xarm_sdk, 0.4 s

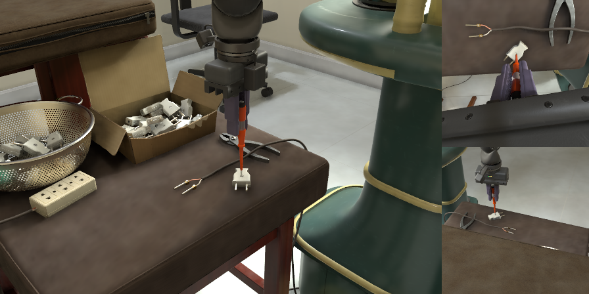R 91 396 112, 0 0 -100, 16 -99 0, 14. Camera -411 885 464, 65 -58 -49, -68 -74 -2
arm.set_servo_cartesian([90.9, 395.6, 112.1, -179.7, 0.0, 9.1])
arm.set_gripper_position(105)

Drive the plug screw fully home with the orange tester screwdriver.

arm.set_servo_cartesian([89.1, 396.0, 110.8, -179.7, -0.1, 9.1])
arm.set_gripper_position(36)
